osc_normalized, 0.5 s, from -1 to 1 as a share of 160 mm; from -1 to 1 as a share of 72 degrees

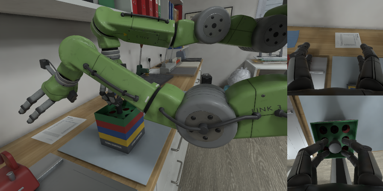R 529 222 190, 0 0 -100, 25 -97 0, 33, tips 19 -24 146, 18 25 147, -18 24 146, -18 -24 146. L 656 407 209, 72 26 -64, 34 -94 0, 126, tips 18 74 147, 18 -74 147, -18 -74 147, -18 74 147. Base. Camera 124 484 389, 66 -65 -37, -72 -69 -7

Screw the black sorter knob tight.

[-0.001, 0.001, -0.004, -0.001, 0.002, 0.784, 0.49, 0.000, 0.000, 0.000, 0.000, 0.000, 0.000, 0.000, 0.000, 0.000, 0.000, 0.000, 0.000, 0.000, 0.000, 0.000, 0.000, 0.000, 0.000, -1.00, 0.000, 0.000, 0.000, 0.000, 0.000, 0.000, 0.000, 0.000, 0.000, 0.000, 0.000, 0.000, 0.000, 0.000, 0.000]
